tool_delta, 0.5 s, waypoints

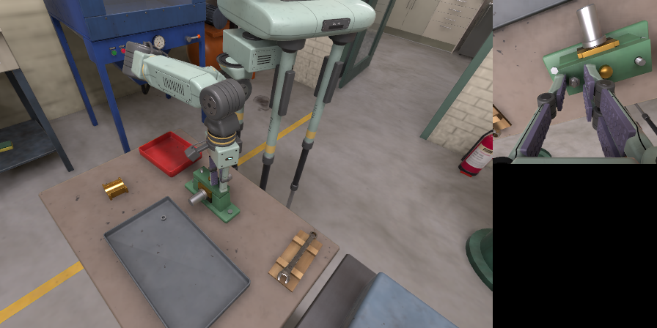R -26 510 464, 0 100 0, -46 0 89, 21. Base. Camera 620, 6 69 73, 100 -8 0

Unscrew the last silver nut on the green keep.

R499500501500500500487 B499500500
